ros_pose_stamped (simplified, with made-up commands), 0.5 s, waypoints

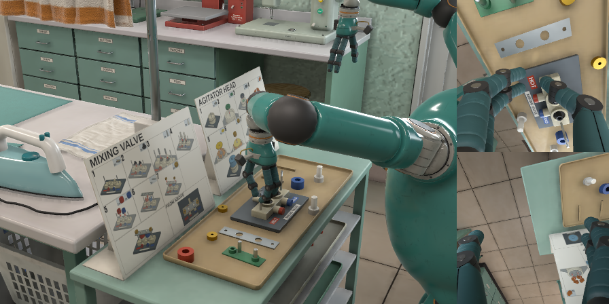R 453 -273 324, 0 0 -100, 0 100 0, 126, tips 0 -75 146, 12 74 147, -12 74 147. L 378 302 117, -2 0 -100, 98 -21 -2, 18, tips 0 18 145, 12 -17 147, -12 -17 147. Base. Camera -342 1385 798, 55 -73 -40, -80 -61 0
right_pose: {position: {x: 0.4526, y: -0.2734, z: 0.3238}, orientation: {x: 0.000, y: 1.000, z: 0.001, w: 0.002}}
right_gripper: {position: 0.1261}
right_thumb: {thumb_x: 0.0000, thumb_y: -0.0749, thumb_z: 0.1456}
right_index: {index_x: 0.0115, index_y: 0.0736, index_z: 0.1467}
right_middle: {middle_x: -0.0115, middle_y: 0.0736, middle_z: 0.1467}
left_pose: {position: {x: 0.3776, y: 0.3018, z: 0.1168}, orientation: {x: -0.776, y: -0.630, z: 0.007, w: 0.005}}
left_gripper: {position: 0.0177}
left_thumb: {thumb_x: 0.0000, thumb_y: 0.0178, thumb_z: 0.1454}
left_index: {index_x: 0.0115, index_y: -0.0171, index_z: 0.1465}
left_middle: {middle_x: -0.0115, middle_y: -0.0169, middle_z: 0.1466}
base: {forward: 0.0000, left: 0.0000, turn_left: 0.000}

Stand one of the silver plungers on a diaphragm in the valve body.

right_pose: {position: {x: 0.4527, y: -0.2732, z: 0.3235}, orientation: {x: 0.000, y: 1.000, z: 0.000, w: 0.001}}
left_pose: {position: {x: 0.3584, y: 0.4078, z: 0.0753}, orientation: {x: -0.770, y: -0.637, z: 0.009, w: 0.015}}
left_gripper: {position: 0.0183}
left_thumb: {thumb_x: 0.0000, thumb_y: 0.0181, thumb_z: 0.1455}
left_index: {index_x: 0.0115, index_y: -0.0175, index_z: 0.1470}
left_middle: {middle_x: -0.0115, middle_y: -0.0173, middle_z: 0.1467}
base: {forward: -0.0001, left: 0.0000, turn_left: 0.000}
